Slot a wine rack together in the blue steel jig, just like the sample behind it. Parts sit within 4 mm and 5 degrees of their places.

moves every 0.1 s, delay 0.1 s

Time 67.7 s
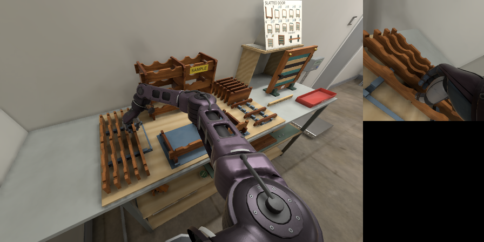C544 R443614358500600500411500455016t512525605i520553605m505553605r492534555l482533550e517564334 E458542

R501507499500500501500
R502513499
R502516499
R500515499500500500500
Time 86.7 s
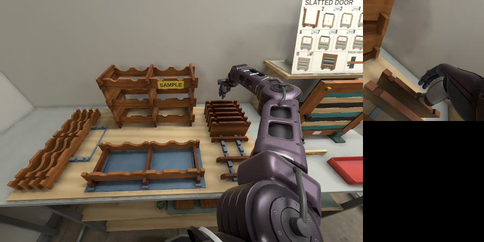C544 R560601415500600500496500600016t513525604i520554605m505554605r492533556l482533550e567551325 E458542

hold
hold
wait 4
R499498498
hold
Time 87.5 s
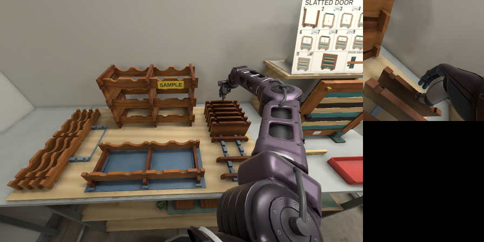C544 R560602414500600500496500600016t513525604i520554605m505554605r492533556l482533550e568552324 E458542

R499499498
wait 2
R500506498500499500500
R500513498
R500516498
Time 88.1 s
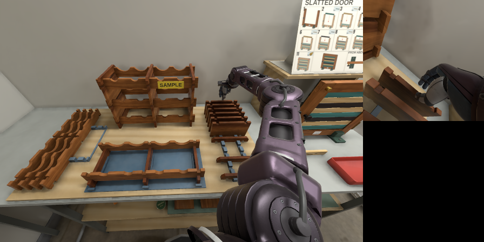C544 R560603414500600500495500600016t513525604i520554605m505554605r492533556l482533550e568552324 E458542

R500515498
R499514498
R499512498
R499507499
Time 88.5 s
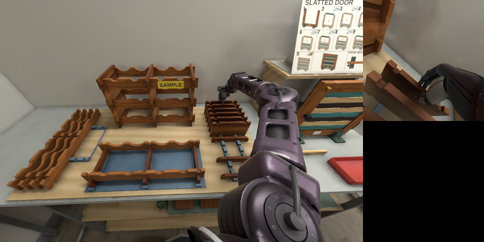C544 R560610414500600500495500600016t513525604i520554605m505554605r492533556l482533550e567554325 E458542

hold
hold
hold
Rt500504500i500495500m500496500
hold
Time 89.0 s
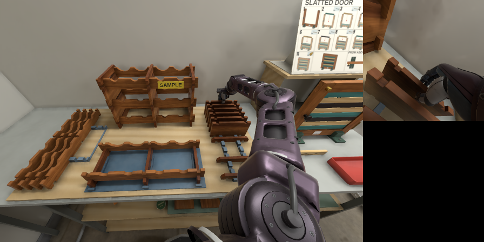C544 R560612414500600500495500600016t513525604i520554605m505553605r492533556l482533550e566555325 E458542

Rt500504500i500495500m500495500
Rt500499500i500499500m500495500
Rt500505499i499497499m500498499
Rt502515495i499494497m500496497r500501498l500500498
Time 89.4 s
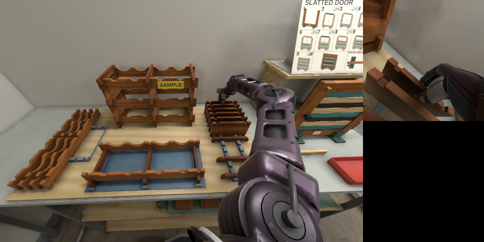C544 R560612414500600500495500600010t512526605i520550606m505549606r492533556l482533550e566555325 E458542

Rt503523491i498490496m499493495r500500497l501500498
Rt503523490i498489496m499490495
Ri498488496r500500498l501501498
Rt502521491r500500498
Ri498488495r500500498l500500498
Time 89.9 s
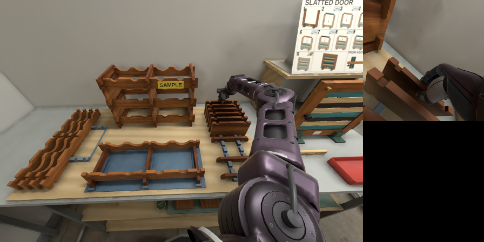C544 R560612414500600500495500600007t513530604i520549605m505549605r492534552l483533547e566555325 E458542

Rr500500498l500500498
hold
R499497498r500500498l500500498
R499490498
R499480498
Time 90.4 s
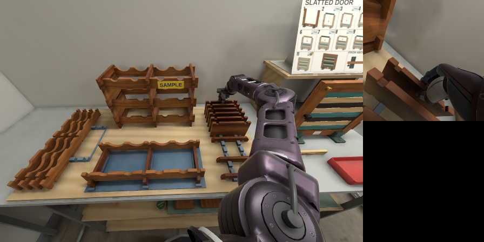C544 R560611414500600500495500600007t512530604i519549605m505549605r492533549l482533544e567555325 E458542

R499466498r500501499l500501499
R499455497
R499447496e502483498
R498443493500499500500
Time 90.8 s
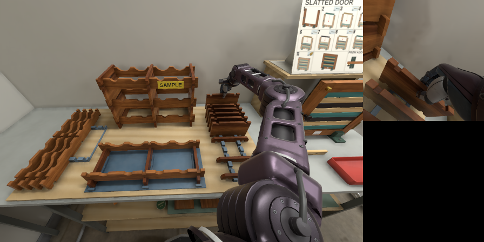C544 R560597414500600500495500600007t512530604i519549605m505549605r492534548l482534543e568552324 E458542

R494446482500496500500r500501499l500501499
R490454469500494500500
R483467458500491500500
R476480452499488500500
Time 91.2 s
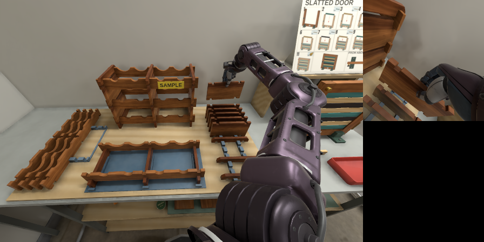C544 R557577406500600501489499599007t512530604i519549605m505549605r492535547l482535543e574548320 E458542

R468491450499484500500
R464497451499482500500
R460502453499481500500
R458504455499481500500
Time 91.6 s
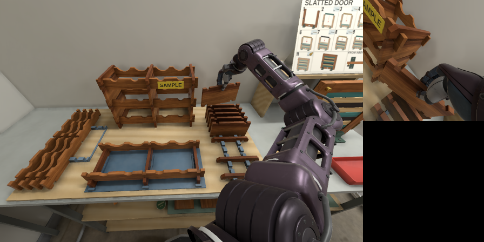C544 R545574386500600501468499595007t512530604i519549605m505549605r492535547l482535542e583556312 E458542

R456506458499481500500
R454507460499480500500
R453507462499480501500
R452507464499480501500
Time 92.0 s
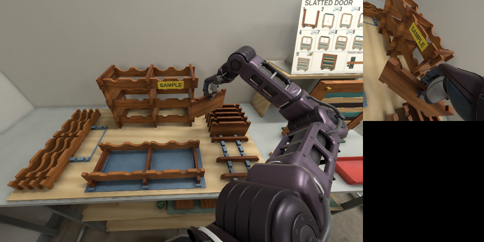C544 R528576370501600501444499583007t512530604i519549605m505549605r492535547l482535542e586559309 E458542

R450508465499480500500
R448507466499481500500
R447507467499481501500
R447507469499481501500
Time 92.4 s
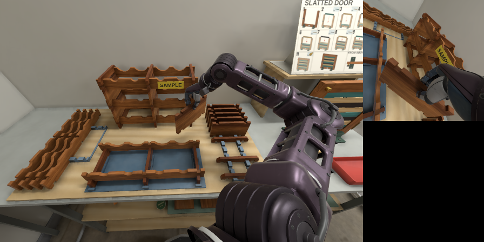C544 R509579356501600501425500566007t512530604i519549605m505549605r492535547l482535542e584556312 E458542

R446507471499480500500
R445506472499480500500
R445506473499481501500
R444506474499481501500
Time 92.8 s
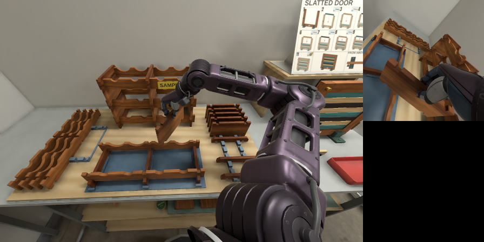C544 R487582345501600501410500543007t512530604i519549605m505549605r492535547l482535542e574549320 E458542

R444505475499481500500
R443505476499481500500e452483521
R443505478499481501500e450483517
R443505479499482501500e446489515
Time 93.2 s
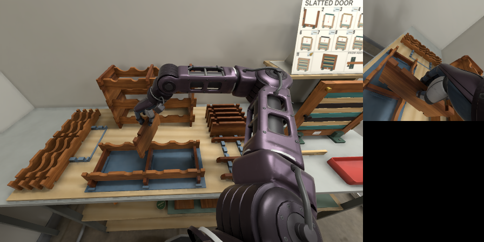C544 R466584336501600500402501518007t512530604i519549605m505549605r492535547l482535542e557542329 E458542

R442504479500485501500e445493512
R442504480500488501500e443494508
R443504481500492501500
R444504483499495501500
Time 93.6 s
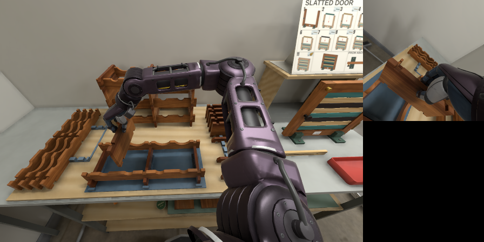C544 R443585328501600500400501499007t512530604i519549605m505549605r492535547l482535542e535538333 E458542

R447504485499497501500
R452505487
R460505489
R469505491e469500493
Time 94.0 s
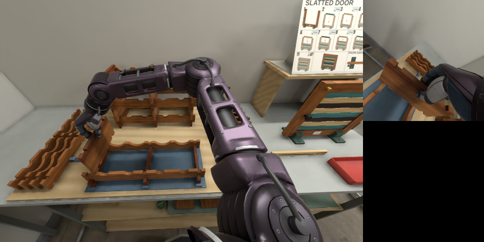C544 R423587323501600500400501495007t512530604i519549605m505549605r492535547l482535542e514538332 E458542

R479505493
R486505495
R493504497
R497502498
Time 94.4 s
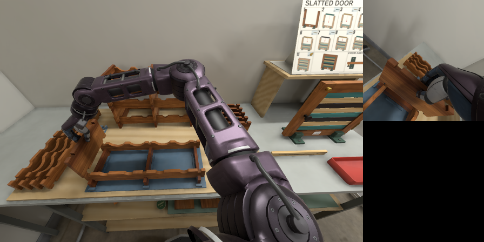C544 R415589321500600500400500495007t512530604i519549605m505549605r492535547l482535542e505538330 E458542

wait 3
R500499499
Rt502521491r499501499l501499503
hold
hold
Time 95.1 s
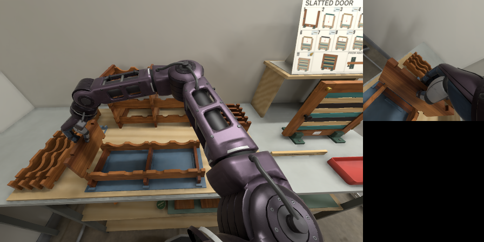C544 R415590322500600500400500495007t512530604i519549605m505549605r492535547l482535543e504539330 E458542

Rl501499502
hold
Rl501499502
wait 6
R501500498
hold
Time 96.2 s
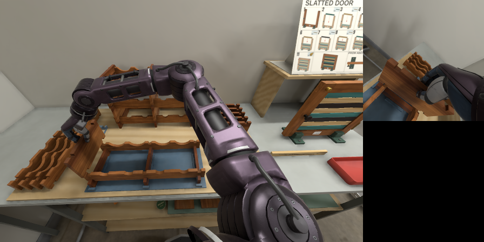C544 R415590321500600499400500495007t512530604i519549605m505549605r491536547l483533547e504539330 E458542

hold
hold
R499503499500501500500
R499507499
R500510499500501501500
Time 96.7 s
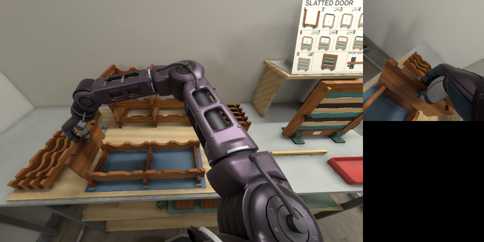C544 R415590321500600499400500496007t512530604i519549605m505549605r491536547l483533547e504539330 E458542

R500510499500501501500
R500509499
R500508498
R500508498
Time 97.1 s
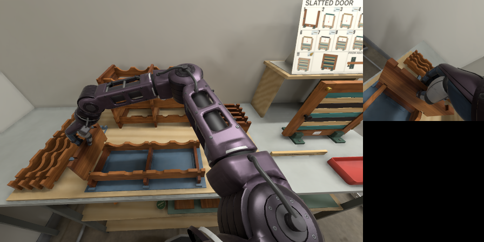C544 R415595322499600499400499497007t512530604i519549605m505549605r491536547l483533547e504541331 E458542

R500508499
R500508499
R500508499
R500507498
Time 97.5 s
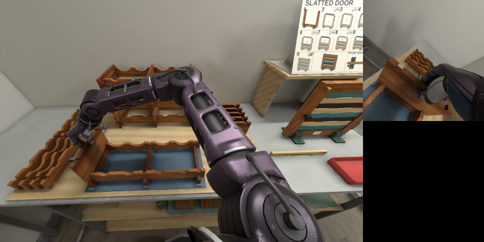C544 R414598322499600499400499497006t511530604i519549605m505549605r491536547l483533547e504543331 E458542

hold
hold
hold
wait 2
R501497496
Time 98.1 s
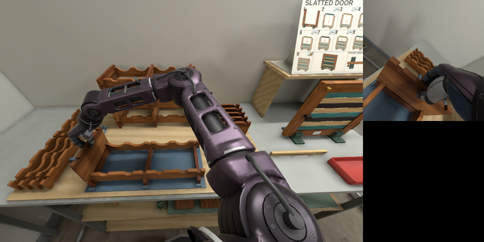C544 R414598322498600499400498497006t511530604i519548605m505549605r491536547l483533547e503544331 E458542

R501490496
R500484496500500500500
R500481498
R500486499
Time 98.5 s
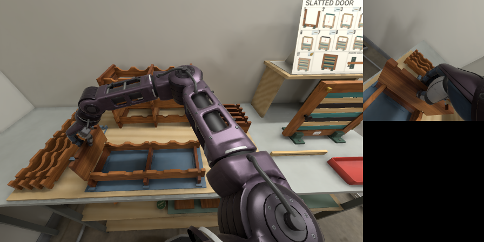C544 R415594322499600499400499497007t511530604i519549605m505549605r491536547l483533547e504542331 E458542

hold
hold
hold
hold
hold
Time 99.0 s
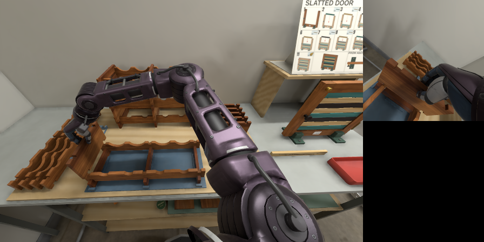C544 R415592322499600499400499497007t511530604i519549605m505549605r491536547l483533547e504541331 E458542

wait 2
R500502497500501500500e499497499
R499506497501502500500
R499508497
R500508498
R500508499
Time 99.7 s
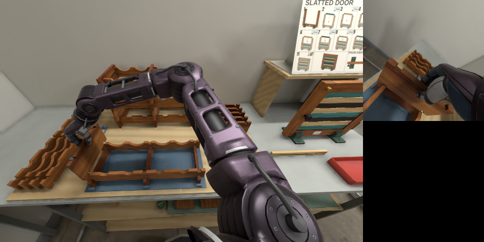C544 R414594321499600500400499499007t511530604i519549605m505549605r491536547l483533547e504540330 E458542

R500508499
R500508499
R500507499
R500504499
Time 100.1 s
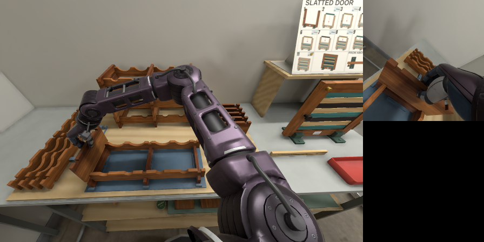C544 R414598321499600500400499499007t511530604i519549605m505549605r491536547l483533547e503542331 E458542

hold
hold
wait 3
Rt498492500i500505500m501505500l500498501
Rt498491499m501505499
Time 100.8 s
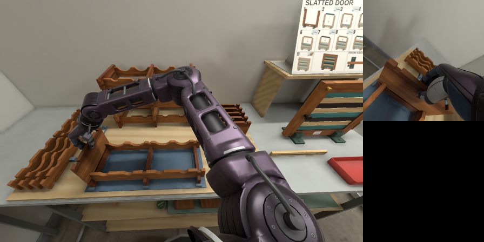C544 R414599322499600500400499499007t511530604i519549605m505549605r491536547l483533547e503543331 E458542

Rt498491499i499505500l501498501
R500500498t499494500i500505500m500506500l501499502
Rt500500501i499503500m499503501l501499502
Rt500503501m498501501l501499502
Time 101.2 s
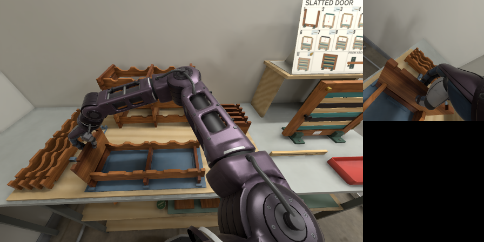C544 R414599321499600500400499499023t510520603i519555605m506556604r491536546l483530549e503543331 E458542

hold
Rl501499501
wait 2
R500492499t503502500i502501500m502500500r501498509l499504499
R502484500500501500500t504510498i501497500m501496499r501498508
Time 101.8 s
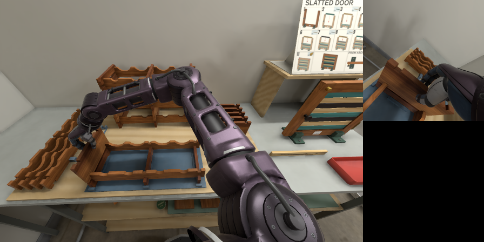C544 R414599321499600500400499499020t510523604i518556605m504556605r491536546l483529551e503543331 E458542

R512479501t503503500i501500500m501499500r500499507
R525479503500501500500t502510497i500496499m500495498r500500501l500501499
R539482507500504500500t500499500i501500500m500499500r500500501l500501500e539486506
R548484510500507500500t500506498i500496499m500496499r500500499l500500499e547486505
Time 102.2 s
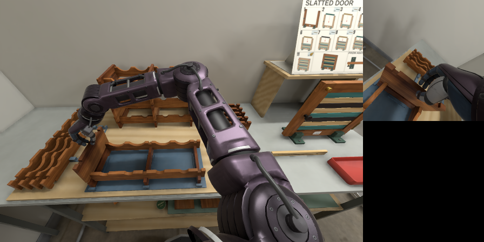C544 R419592322499600500400499500011t513530603i519554605m505554604r492534555l482533550e509539332 E458542

R553486512500510500500t499493502i500500501m500502501r500500501l500500501
R554488513500513499500i500500501m500502501
R554489514500516499500
R553489515500518499500
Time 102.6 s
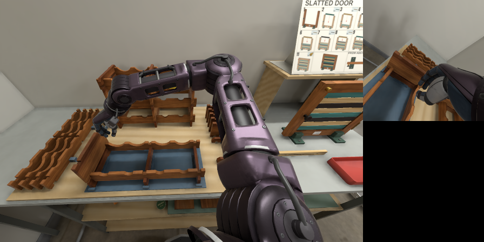C544 R440587328498600500401498514013t513528604i520553605m505553604r492534555l482533550e530536333 E458542

R552490516499519499500
R552490517499520499500e550505488
R553491518500520499500e548507485
R553492518500520499500
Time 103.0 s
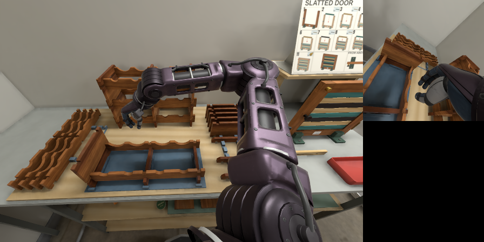C544 R461583335498600500408498539016t512525604i520553605m505554605r492534555l482533550e551537330 E458542

R552493520500519499500
R552493522500520499500
R551494523500520499500
R550495523500520499500
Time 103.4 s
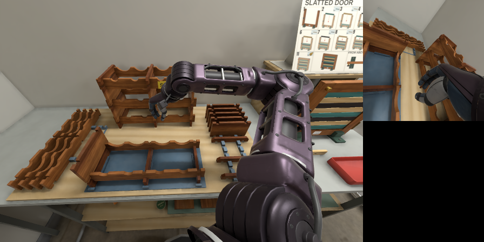C544 R482579343498600500422498562016t512525604i520553605m505554605r492534555l482533550e568544323 E458542

R550495525500519499500
R549496525500519499500
R541498522500516499500
R531499518500513499500
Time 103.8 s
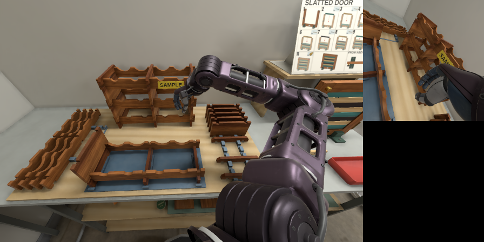C544 R502578353498600500441499581016t512525604i520553605m505554605r492534555l482533550e580552316 E458542

R526499516500511499500
R527499517500512499500
R535500522500515499500
R543501528500518499500
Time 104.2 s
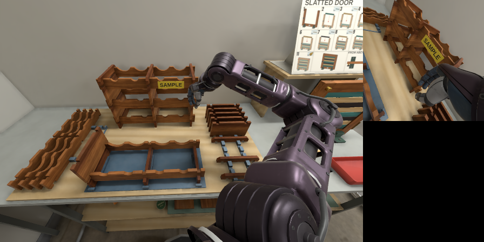C544 R515577361499600500456499590016t512525604i520553605m505554605r492534555l482533550e583556312 E458542

R546503531500519499500
R545504533500518499500
R543506535500516499500e504497497
R541509536500513499500
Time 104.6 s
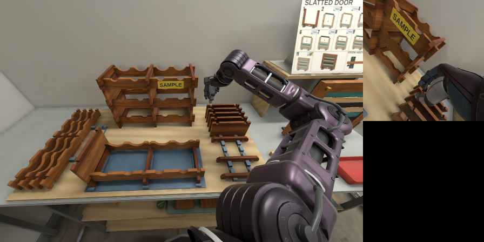C544 R533578373499600500480500598016t512525604i520553605m505554605r492534555l482533550e586557309 E458542

R539512537501509499500
R537515538501506500500
R534519538501504500500
R529523536
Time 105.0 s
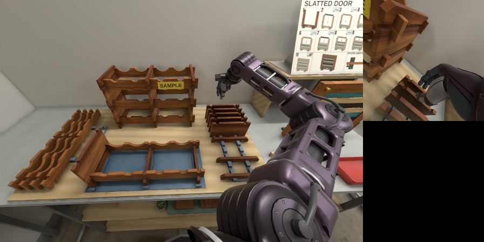C544 R549584388500600499494501600016t512525604i520553605m505554605r492534555l482533550e586556310 E458542

R522527531
R516528525
R509526518
R504523511
